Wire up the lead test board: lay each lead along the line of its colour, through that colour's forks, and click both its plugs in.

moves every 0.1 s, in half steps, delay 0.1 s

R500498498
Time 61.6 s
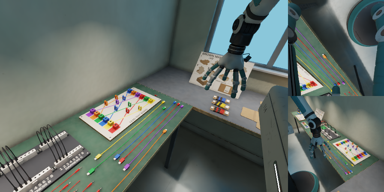C532 R593572396500600500447500415158t500410647i585472647m553573647r447573647l415472647e587431332

Ri502499499l498499499
Ri510497495l490497495
Ri519494489l481494489
Ri518494489l482494489
Ri516495489l484495489
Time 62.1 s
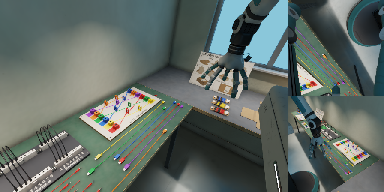C532 R593572396500600500447500415158t500410647i598468640m553573647r447573647l402468640e587431332

Ri512496491l488496491
hold
hold
R500496498
R500476498t500504500m498497500r502497500
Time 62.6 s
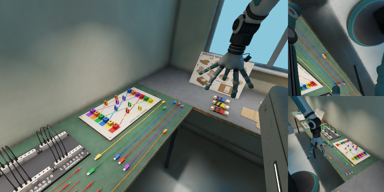C532 R593572396500600500447500415158t500410647i612463629m553573647r447573647l388463629e587431332

R500454498t500507500m496494500r504494500
R500442498t500510500m494492500r506492500
R498444498t500510500m494492500r506492500
R498464498t500509500m494492500r506492500
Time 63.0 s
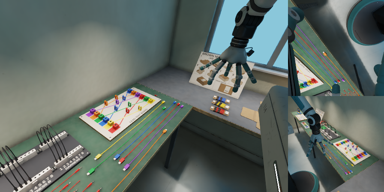C532 R593564396500600500447500415149t500417647i613463629m548567647r452567647l387463629e586427326

R500488498t500507500m494492500r506492500
Rt500505500m494491500r506491500
Rt500505500m494491500r506491500
Rt500506500m494491500r506491500
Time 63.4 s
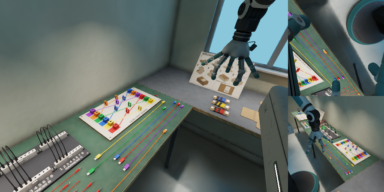C532 R593560396500600500447500415125t500428647i613463629m541557647r459557647l387463629e586426324

Rt500507500m493491500r507491500
Rt500508500m493491500r507491500
Rt500508500m493491500r507491500
Rt500508500m493491500r507491500
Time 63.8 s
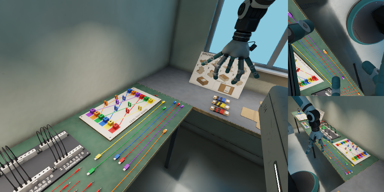C532 R593560396500600500447500415102t500436647i613463629m533546647r467546647l387463629e586426324

Rt500508500m493491500r507491500 B501498500
Rt500508500m493490500r507490500 B504491500
Rt500509500m493490500r507490500 B510480500
Rt500510500m493490500r507490500 B516468500
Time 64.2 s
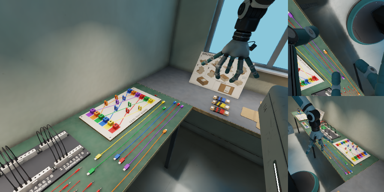C532 R593559397500600500447500415078t500446647i613463629m525535647r475535647l387463629e586426325

Rt500511500m493490500r507490500 B521458501
Rt500511499m493490499r507490499 B524451501
Rt500511499 B526446500
Rt500511500m496495500r504495500 B527445500
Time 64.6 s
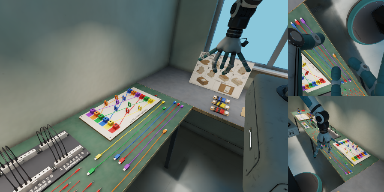C532 R595560417500600500447500415050t500459647i613463629m517523647r483523647l387463629e588426344

Rt500511500m497496500r503496500 B527446501
Rt500511500 B525449501
Rt500504499m499498499r501498499 B522454500
Rt500506497i499501501m495494497r505494497l501501501 B518463500
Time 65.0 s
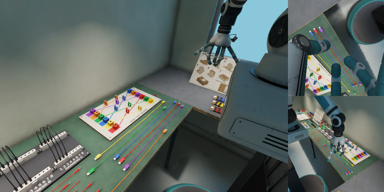C532 R597560444500600500448500415032t500473647i613463629m513518647r487518647l387463629e590426371

Rt500501500i500500499m500499500r500499500l500500499 B513473500
Rt500502501i500500499m501501501r499501501l500500499 B508485500
Rt500501502
Rt500501499i501500500m499499499r501499499l499500500
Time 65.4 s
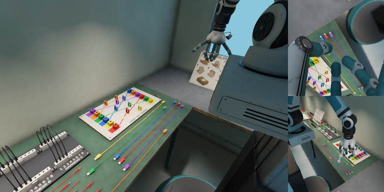C532 R599560458500600499448499415026t500476646i612464630m512516646r488516646l388464630e592426384

Rt500509495i499500501m494493495r506493495l501500501
Rt500502500i500500501m500501500r500501500l500500501
hold
Rt500497503
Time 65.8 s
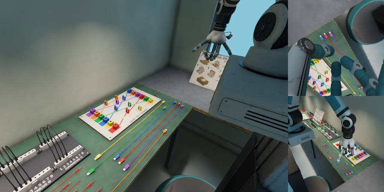C532 R598560457500600500448500415017t500482644i612464630m509513644r491513644l388464630e592426384

hold
hold
hold
R500504498
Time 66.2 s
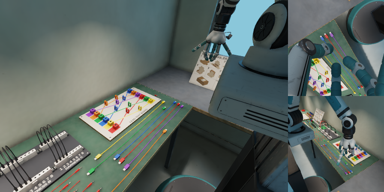C532 R599560457500600500448500415026t500479647i613463629m512517646r488517646l387463629e592426385

R500516498e500518500
R500530498e500534498
R500540498e500542500
R500548500e501544506
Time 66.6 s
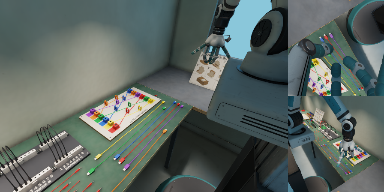C532 R599565457500600500448500415026t500479647i613463629m512517646r488517646l387463629e592430385

R500550500e501544506
R500544498e500542502
R500538498e500540498
R500536498e500540498
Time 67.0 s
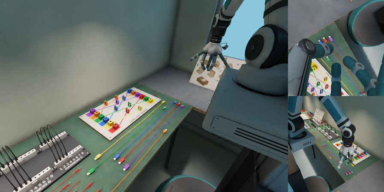C532 R599576457500600500448500415026t500479647i613463629m512517646r488517646l387463629e592439386

R500536498e500540498
R500540498e500540500
R500540498e500540500
R498540498e500540500
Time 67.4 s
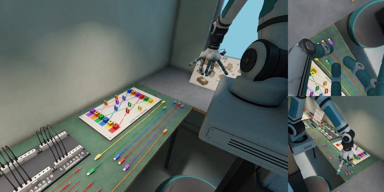C532 R599584457500600500448500415026t500479647i613463629m512517646r488517646l387463629e592448386

R498538498e500540500
R500534498e500538496
R500522498e499534490
R500508500
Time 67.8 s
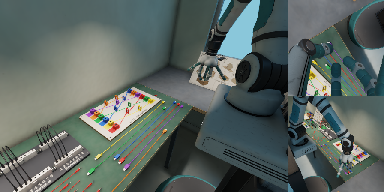C532 R599593457500600500448500415026t500479647i613463629m512517646r488517646l387463629e592457385

R500500500
hold
hold
hold
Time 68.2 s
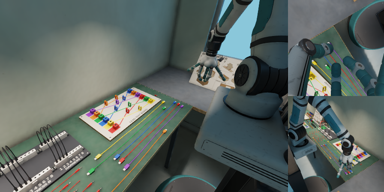C532 R599593457500600500448500415026t500479647i613463629m512517646r488517646l387463629e592459385

Rt500503500i504499496m504504500r501498501l496499496
Rr501498500
Rt500502500m507510504
Ri502499497m507510504l498499497
Ri502499498m507510503l498499498
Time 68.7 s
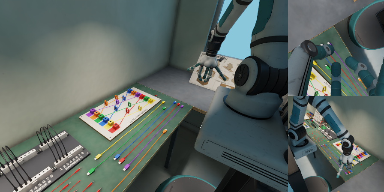C532 R599593457500600500448500415027t500482647i616463626m516522647r489516647l384463626e592459385

Ri500500499m508510502l500500499
Ri498501502m508510502l502501502
Rm508511502
Ri497501503m507511501l503501503
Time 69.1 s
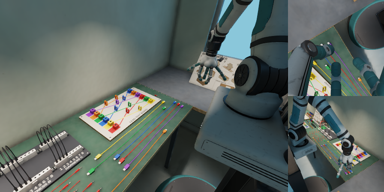C532 R599593457500600500448500415037t500482647i615463627m525534651r489515646l385463627e592459385

Rm507511500
Rm508511500
Rm508511499
Rm508511499
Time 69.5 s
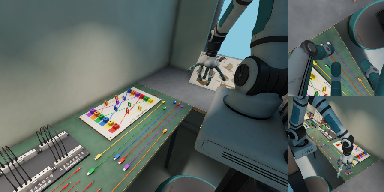C532 R599593457500600500448500415048t500482647i613464629m534547652r489515646l387464629e592459385

Rm508511498
R500498498m508511497
Rm508511497
Rm508511496
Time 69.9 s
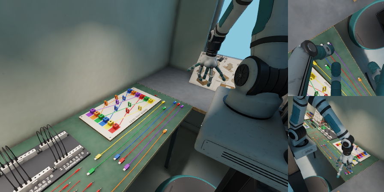C532 R599593457500600500448500415058t500482647i612464629m544560650r489515646l388464629e592459385

Rm508510496
Rm508510495
Rm507510495
R488506501500508500500m507510494
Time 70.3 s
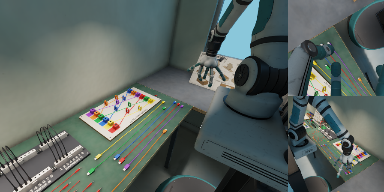C532 R599593457500600500448500415069t500482647i612464629m553573646r489515646l388464629e592459385

R465518504500522500500m507510493
R443532508500536498500m507510493
R428542513500548498500m507509492
R420548516502554498500m507509492
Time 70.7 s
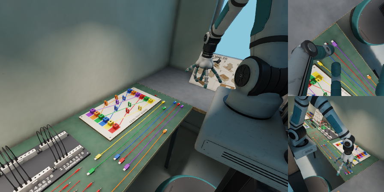C532 R592597458501600499435500424079t500482647i612464629m562585638r489515646l388464629e589461388

R418548516502554498500m505507493
R416548513502556500500
R418548514502556500500
R420546516502556500500
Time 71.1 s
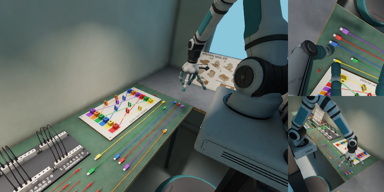C532 R574608462502600500410502457086t500482647i612464629m568594630r489515646l388464629e581467397

R420546514500556500500
R420546514500556500500
R420546514500558498500
R429552511500554498500
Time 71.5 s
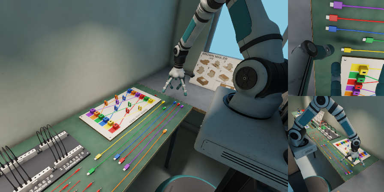C532 R556619465503600499400503498086t500482647i612464629m568594630r489515646l388464629e571476406

R441562506500544500500
R460562500500530502500
R482554496502516502500
R496536496502506500500
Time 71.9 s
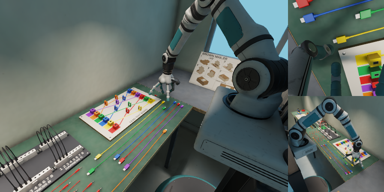C532 R543632467504600497405505531086t500482647i612464629m568594630r489515646l388464629e562487413

R502516496
hold
hold
hold
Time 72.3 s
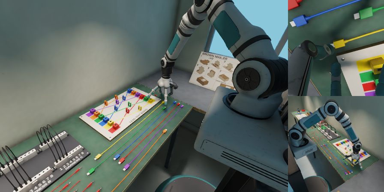C532 R542637467504600497406505533086t500482647i612464629m568594630r489515646l388464629e561490415

hold
hold
R502496498
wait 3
R496516481500498500500
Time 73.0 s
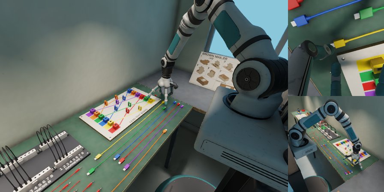C532 R542637467504600497406504533086t500482647i612464629m568594630r489515646l388464629e561490414

R491534467500496502500
R497534472500496500500
R506524485
R511514491
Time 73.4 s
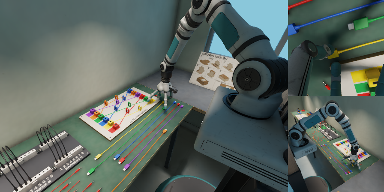C532 R541643462504600497405505531086t500482647i612464629m568594630r489515646l388464629e559492415

R515508492
R515506492
R513506491r500499501
hold
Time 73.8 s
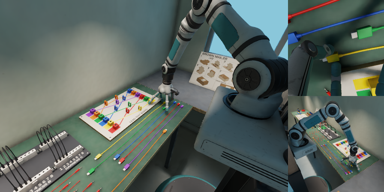C532 R544645460504600498405504531086t500482647i612464629m568594630r489515646l388464629e560493416

hold
R502498498
hold
hold
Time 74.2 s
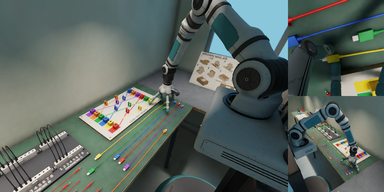C532 R545645460504600498405504531086t500482647i612464629m568594630r489515647l388464629e560493416

R500500498
R500502498
Rr500501499
hold
Rr500503500
hold
Rr500503501
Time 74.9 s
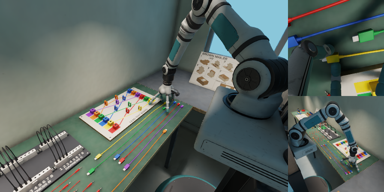C532 R545646460504600498405504531085t500482647i612464629m568594630r490515646l388464629e560493417

R500502498r499503502
Rr499502502
R502502498r500501502
Rr499500502
hold
Rr497501502
Rr495502502
R502502496r494503503
R502500496r493504503
Rr492505502
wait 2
R502500500r496504502
